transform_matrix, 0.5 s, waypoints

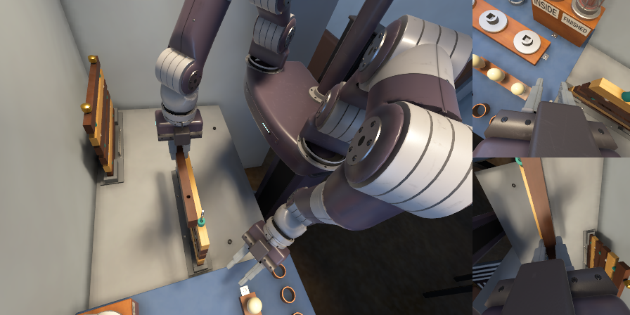R 384 75 1079, 2 0 -100, 100 0 2, 20. L 291 361 965, 60 25 -76, 39 -92 0, 34. Base. Camera 433 435 1522, -33 -55 -76, -93 30 19
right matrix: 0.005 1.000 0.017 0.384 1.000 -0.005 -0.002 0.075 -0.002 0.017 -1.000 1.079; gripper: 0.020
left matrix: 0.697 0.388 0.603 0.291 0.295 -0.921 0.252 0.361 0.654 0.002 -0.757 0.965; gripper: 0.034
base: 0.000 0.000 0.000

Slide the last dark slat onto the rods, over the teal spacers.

right matrix: -0.001 1.000 0.011 0.361 1.000 0.001 0.000 0.098 0.000 0.011 -1.000 1.090; gripper: 0.000
left matrix: 0.697 0.388 0.603 0.291 0.295 -0.922 0.253 0.361 0.654 0.002 -0.757 0.965
